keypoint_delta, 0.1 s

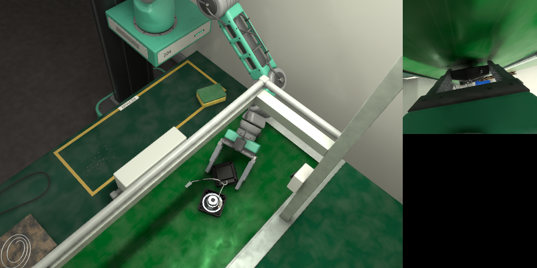R 125 994 460, -43 57 -70, 85 0 -52, 97. Camera 1767, 5 85 53, 100 -6 0

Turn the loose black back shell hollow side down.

R501500500503501498496501503
